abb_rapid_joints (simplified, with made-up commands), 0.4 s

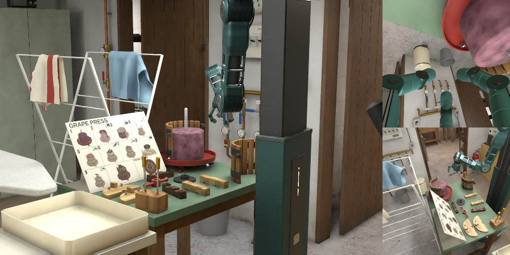R joints 43 6 110 -27 -111 -37, 345 -328 232, 41 -47 -78, 88 -3 48, 37, tips 0 -27 152, 23 13 153, -23 13 152. Torso joints 842. Base. Camera -900 1703 621, 56 -81 -18, -82 -57 0
MoveAbsJ [43.4,6.3,110.1,-26.9,-111.0,-36.8], v10, fine, tool0;
g_MoveTo 36.9;
Set_thumb [0.0,-27.0,152.4];
Set_index [23.2,13.4,152.7];
Set_middle [-23.0,13.3,152.4];
Set_torso [841.8];
Set_base [0.0,0.0,0.0];

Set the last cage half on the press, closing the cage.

MoveAbsJ [43.6,-0.9,119.5,-39.2,-107.4,-70.2], v200, fine, tool0;
Set_thumb [0.0,-26.5,152.8];
Set_index [22.3,13.2,152.6];
Set_middle [-22.9,13.6,152.3];
Set_base [-0.1,0.0,0.0];
